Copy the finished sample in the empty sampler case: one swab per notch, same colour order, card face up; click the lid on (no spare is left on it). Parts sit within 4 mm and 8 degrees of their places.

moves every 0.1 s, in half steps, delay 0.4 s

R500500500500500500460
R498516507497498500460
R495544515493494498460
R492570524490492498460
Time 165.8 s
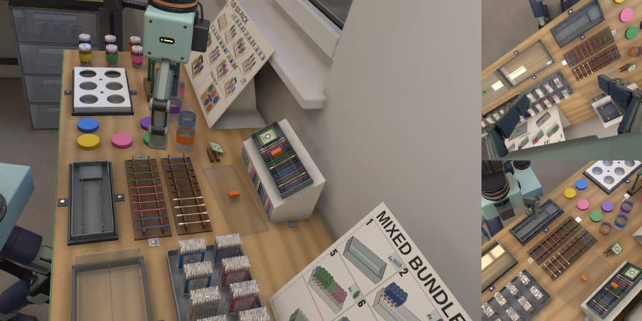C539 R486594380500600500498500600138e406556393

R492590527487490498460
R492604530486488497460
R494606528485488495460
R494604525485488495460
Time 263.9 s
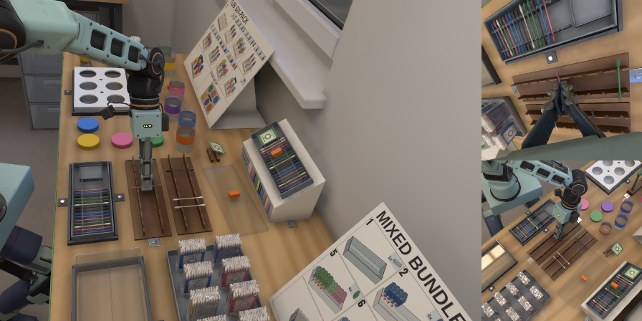C539 R474669421510594468472534590000e424564378

R483470500
R465476498
R435484496
R408496493e428478494
R397506493e453494468
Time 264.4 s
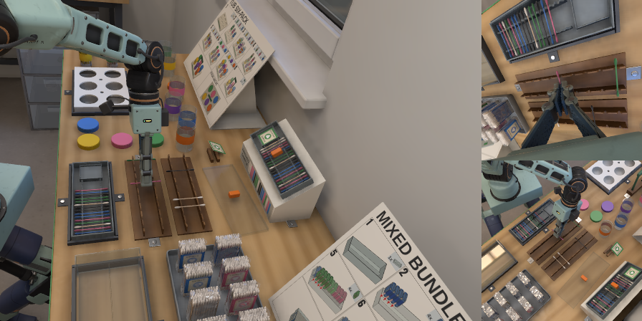C539 R474665421510594468472534590000e422563378

R400510493e481506451
R424514495e497508465
R452520496e500502486
R476514498e503500497
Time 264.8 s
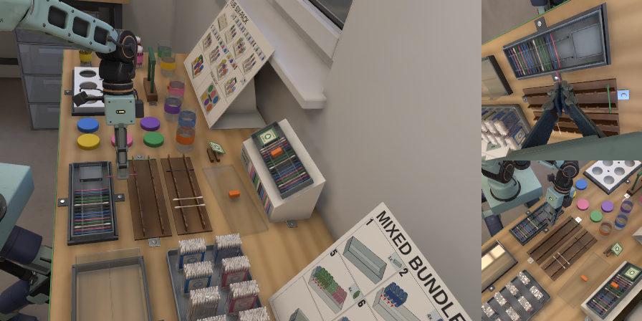C539 R458662420512594468472534590000e408558378

hold
hold
hold
R503508492
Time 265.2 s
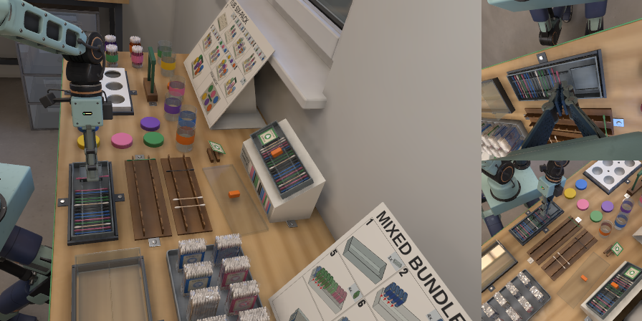C539 R444665419511594467472534590000e405559371

R505514485
R505514487
R502512493500500500510
hold
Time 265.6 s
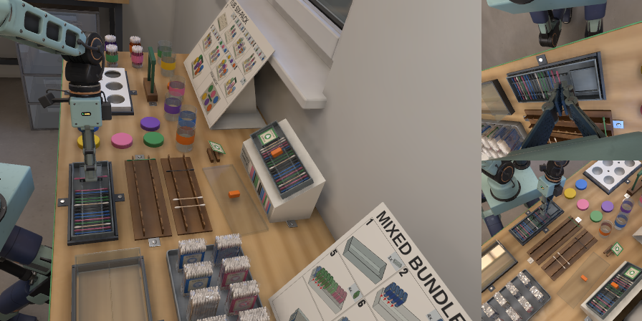C539 R443666419510594468472534590000e406559371

R500502500
hold
hold
R500500500500500500493
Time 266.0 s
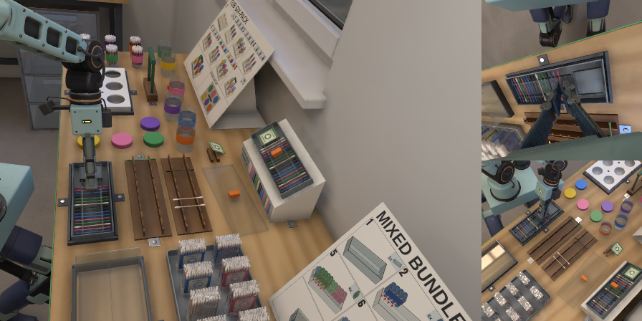C539 R444669417510594468472534590012e405559370

hold
hold
hold
hold
R500498500
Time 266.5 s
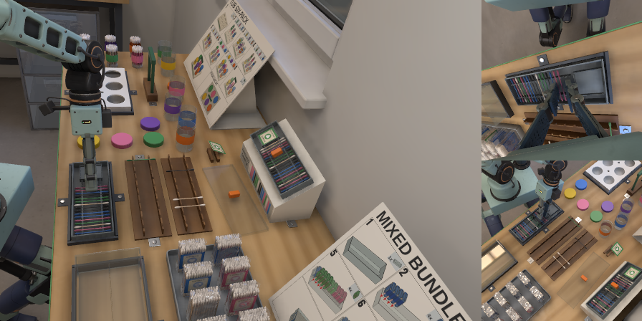C539 R444669417510594468472534590014e405559371

R500486500
R503472500500500500503e505508476
R513464499e506508478
R528464498e503504489
R551478496e503498511
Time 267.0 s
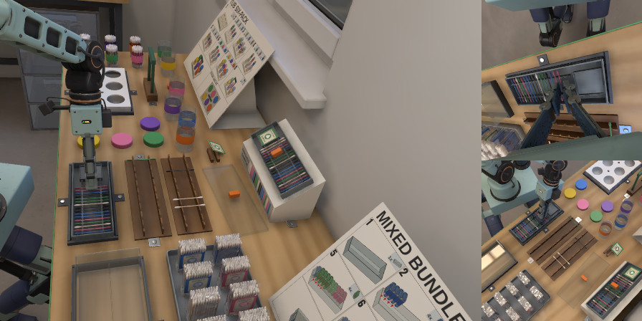C539 R444669417510594467472534590008e405559371

R575492495e505492531
R591498494e512490544
R598500493e524496543
R601500493e546508525
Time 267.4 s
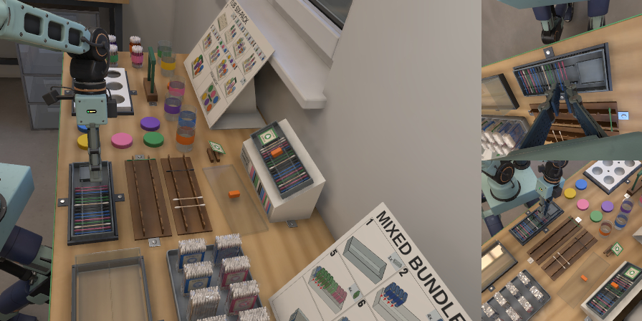C539 R448661417510594468472534590011e406560366

R599500494e565522504
R599502494e574530493
R599502494e575536492
R594506494
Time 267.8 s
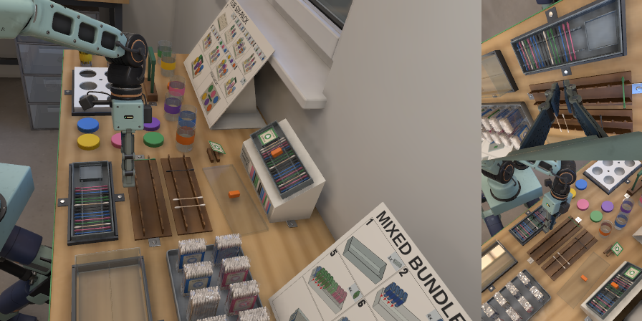C539 R468661415509594467472534590011e410559374

R582512494
R561518494
R537520498
R517514500
